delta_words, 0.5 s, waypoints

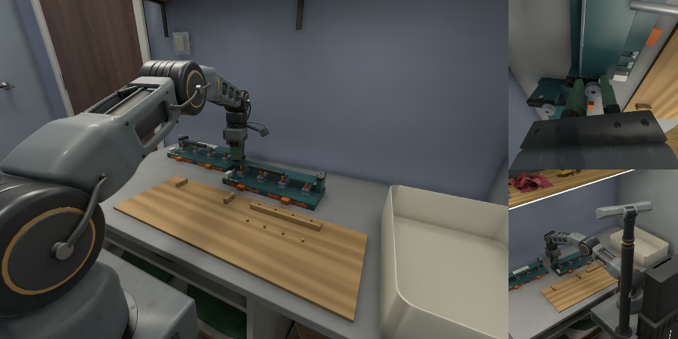R -57 292 776, 0 100 0, -20 0 -98, 25. Base. Camera 377, 0 41 91, 100 -1 0

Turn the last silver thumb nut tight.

R up 1 cw 63 open 10 B500500500
